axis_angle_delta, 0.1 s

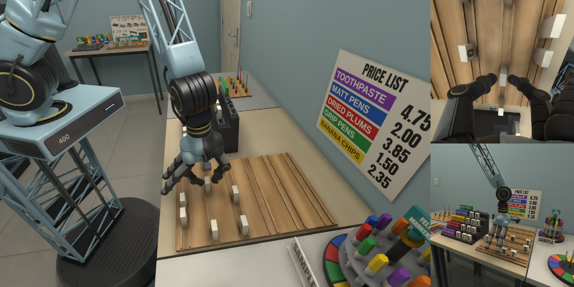R 593 -2 59, 5 2 -100, -91 -41 -6, 22, tips 0 -23 176, 30 124 157, 0 21 178, -30 123 158. Base. Camera 748 -404 525, -23 76 -61, 96 27 -3

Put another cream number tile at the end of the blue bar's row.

position: 0.0 0.0 0.0; gripper: 1.5; thumb: 0.0 0.4 0.0; index: 0.0 0.0 0.0; middle: 0.0 -0.5 0.0; ring: 0.0 0.1 -0.1
base: 0.0 0.0 0.0
